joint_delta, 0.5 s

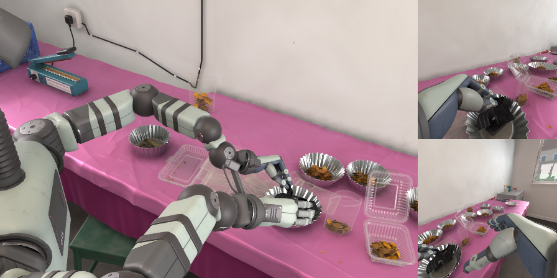R joints 132 38 61 112 41 27 26, 601 -90 238, 46 65 -61, 86 -50 11, 81, tips 13 -10 103, 18 88 104, 3 89 105, -11 90 102. L joints 96 29 86 88 46 45 5, 688 88 123, 54 -49 -68, -76 -64 -14, 0, tips 13 -33 105, 19 -43 106, 3 -40 105, -10 -38 102. Torso joints 561. Camera 308 -646 843, 18 79 -59, 98 -21 1

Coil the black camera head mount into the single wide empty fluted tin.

R500500500500500500500500t500500500i500501500m500500500r500500500 L457493485527464552501500t505463478i496524487m501510494r500499500
